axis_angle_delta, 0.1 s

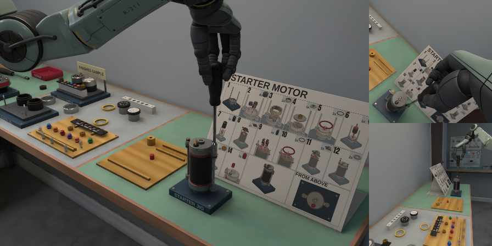R 729 86 331, 0 -1 -100, 36 93 -1, 26, tips 17 41 148, 27 83 150, 5 90 150, -16 63 143. Base. Camera 764 -689 580, -10 90 -42, 99 11 -1

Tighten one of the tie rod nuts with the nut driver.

position: 0.2 -0.4 0.0; rotation: 0.03 0.02 1.00 16.9; gripper: 2.5; thumb: 0.0 -0.1 0.1; index: 0.0 0.0 0.0; middle: 0.0 0.1 0.0; ring: 0.0 -0.1 0.0
base: 0.0 0.0 0.0
